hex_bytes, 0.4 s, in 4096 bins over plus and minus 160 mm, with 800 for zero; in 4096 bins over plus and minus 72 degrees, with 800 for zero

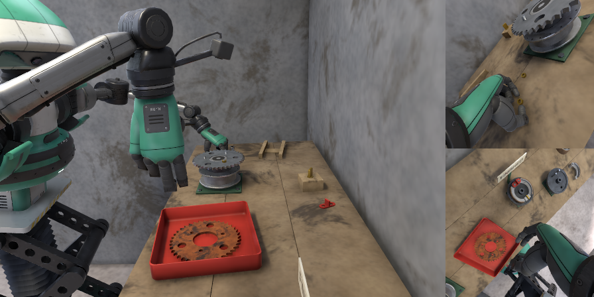R -92 190 485, -6 76 64, 6 65 -76, 39, tips 16 19 124, 24 74 125, 6 73 125, -10 40 66, -22 39 60. L -52 432 1112, 1 100 -1, -86 1 51, 12, tips 18 -28 107, 17 -66 108, 7 -44 74, -10 -41 66, -22 -39 60. Base. Camera 1249, -2 32 95, 100 7 0

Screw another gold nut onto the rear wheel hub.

8008008008008008009818008008008008008008008008008008008008008008007F47FF81D800800800E457F47F47FF80280D7FF800800800800800800800800800800800800
